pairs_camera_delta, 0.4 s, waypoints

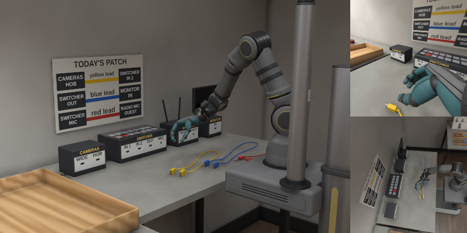R 11 86 1586, -31 84 -44, -87 -7 49, 23, tips 12 22 105, 20 57 105, 5 57 105. Base. Camera 522, 0 -98 -20

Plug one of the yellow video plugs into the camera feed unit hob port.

position x=-17 y=+114 z=-15 rotation rx=+2.6 ry=-4.0 rz=-0.3 grip=-1 thumb thumb_x=+0 thumb_y=+0 thumb_z=+0 index index_x=+1 index_y=+0 index_z=+0 middle middle_x=+0 middle_y=+0 middle_z=+0 | base forward=+0 left=+0 turn_left=+0.0
